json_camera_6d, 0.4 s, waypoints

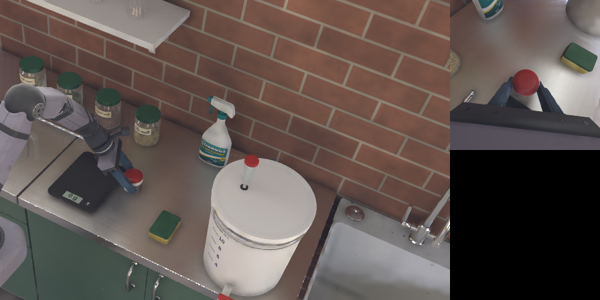R -299 103 1751, 38 65 66, 4 70 -71, 61. Camera 1356, 17 -71 -69
{"arm": {"position": [-0.299, 0.103, 1.751], "rotation": [0.925, -0.296, -0.239, 0.041, 0.701, -0.712], "gripper": 0.061}}

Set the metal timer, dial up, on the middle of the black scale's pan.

{"arm": {"position": [-0.345, 0.052, 1.710], "rotation": [0.901, -0.416, -0.120, 0.237, 0.706, -0.667], "gripper": 0.051}}
